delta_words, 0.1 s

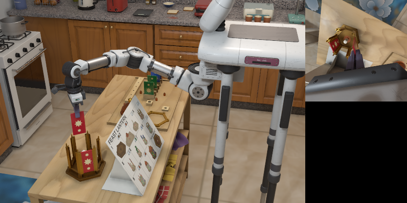R -361 911 1506, -1 100 0, -38 0 93, 3. Base. Camera 1181, -1 49 87, 100 2 0

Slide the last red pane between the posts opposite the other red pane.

R down 8 tipaway 0 close 3 B500500500
